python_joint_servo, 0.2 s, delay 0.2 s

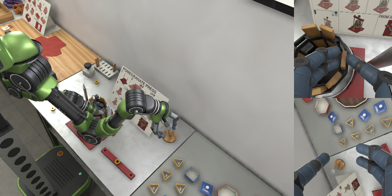R joints 65 32 121 24 -97 149, 354 -713 477, 14 -36 -92, -88 38 -28, 42, tips 0 -30 145, 12 29 147, -12 29 146. L joints -70 7 99 -20 -57 145, 376 -239 199, 68 6 -73, -1 -100 -9, 10, tips 0 14 145, 12 -13 147, -12 -13 146. Torso joints 736. Base. Camera -144 -953 1291, 53 39 -75, 65 -76 6
right.servo_j([1.136, 0.555, 2.105, 0.411, -1.686, 2.608])
right.gripper.move(0.042)
right.move_thumb(0.000, -0.030, 0.145)
right.move_index(0.012, 0.029, 0.147)
right.move_middle(-0.012, 0.029, 0.146)
left.servo_j([-1.229, 0.127, 1.721, -0.349, -0.999, 2.534])
left.gripper.move(0.010)
left.move_thumb(0.000, 0.014, 0.145)
left.move_index(0.012, -0.013, 0.147)
left.move_middle(-0.012, -0.013, 0.146)
torso.move(0.736)
base.move(0.000, 0.000, 0.000)

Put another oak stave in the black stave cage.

right.servo_j([1.135, 0.555, 2.105, 0.410, -1.686, 2.608])
right.move_thumb(0.000, -0.031, 0.145)
left.servo_j([-1.079, 0.146, 1.855, -0.072, -1.390, 1.804])
left.gripper.move(0.013)
left.move_thumb(0.000, 0.016, 0.145)
left.move_index(0.012, -0.015, 0.147)
left.move_middle(-0.012, -0.014, 0.146)
